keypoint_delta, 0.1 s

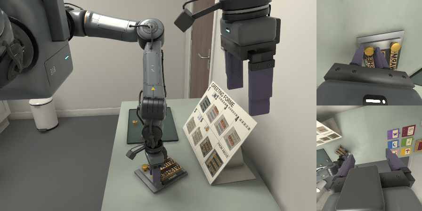R 143 164 365, 15 99 0, 5 -1 -100, 94. L -28 646 687, 1 100 0, -28 0 96, 33. Base. Camera 697, -1 45 89, 100 2 0

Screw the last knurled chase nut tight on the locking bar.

R500500500 L500500499474500491526500511 B500500500
